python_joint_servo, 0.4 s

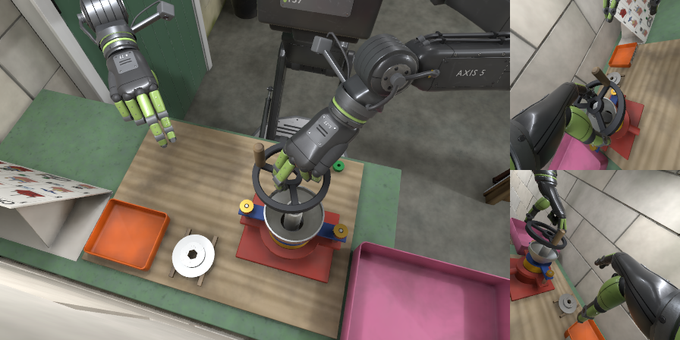R joints 51 71 -39 119 83 -40 3, 496 -207 304, 38 33 -86, 66 56 51, 96, tips 15 -12 123, 23 106 124, 6 106 125, -10 40 66, -21 39 60. L joints 99 38 -87 106 80 -64 32, 499 57 271, 0 1 -100, -77 64 1, 82, tips 15 2 125, 24 -95 126, 6 -94 125, -10 -42 56, -22 -41 51. Torso joints 456. Base. Camera 778 65 787, -43 -15 -89, -27 96 -3
right.servo_j([0.898, 1.238, -0.689, 2.084, 1.450, -0.699, 0.060])
right.gripper.move(0.096)
right.move_thumb(0.015, -0.012, 0.123)
right.move_index(0.023, 0.106, 0.124)
right.move_middle(0.006, 0.106, 0.125)
right.move_ring(-0.010, 0.040, 0.066)
right.move_little(-0.021, 0.039, 0.060)
left.servo_j([1.725, 0.660, -1.523, 1.845, 1.393, -1.121, 0.564])
left.gripper.move(0.082)
left.move_thumb(0.015, 0.002, 0.125)
left.move_index(0.024, -0.095, 0.126)
left.move_middle(0.006, -0.094, 0.125)
left.move_ring(-0.010, -0.042, 0.056)
left.move_little(-0.022, -0.041, 0.051)
torso.move(0.456)
base.move(0.000, 0.000, 0.000)

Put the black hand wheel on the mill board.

right.servo_j([0.894, 1.239, -0.690, 2.085, 1.448, -0.695, 0.059])
left.servo_j([1.704, 0.659, -1.483, 1.976, 1.507, -1.078, 0.369])
left.gripper.move(0.067)
left.move_thumb(0.016, -0.028, 0.125)
left.move_index(0.023, -0.081, 0.128)
left.move_middle(0.006, -0.078, 0.124)
left.move_ring(-0.011, -0.042, 0.056)
left.move_little(-0.021, -0.041, 0.052)
torso.move(0.457)
